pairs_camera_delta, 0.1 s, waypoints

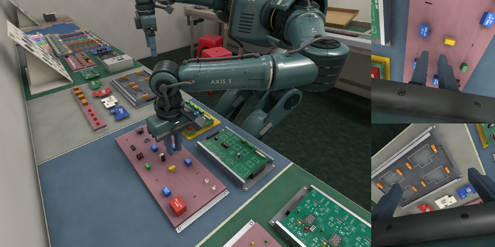R -135 -297 766, 4 77 63, 29 60 -75, 110. L -32 68 533, 4 77 64, -80 41 -44, 17. Base. Camera 454, -4 -77 -63

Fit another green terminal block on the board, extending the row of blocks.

R: position x=+0 y=+0 z=+0 | L: position x=-45 y=+15 z=-5 rotation rx=-0.5 ry=-0.6 rz=+0.0 | base forward=+0 left=+0 turn_left=+0.0
